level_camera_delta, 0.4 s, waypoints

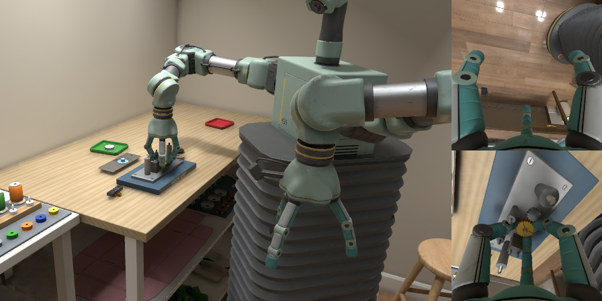R -169 502 1201, 0 100 0, 92 0 -40, 29, tips 0 -25 147, 18 10 146, -17 11 147. L 152 379 596, 0 100 0, -29 0 96, 142, tips 0 82 147, 71 -41 147, -71 -41 147. Base. Camera 555, 2 35 94, 100 -6 0

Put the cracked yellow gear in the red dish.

R502438505500500500485t500509496i494495497m506495497 L500500500 B500500500
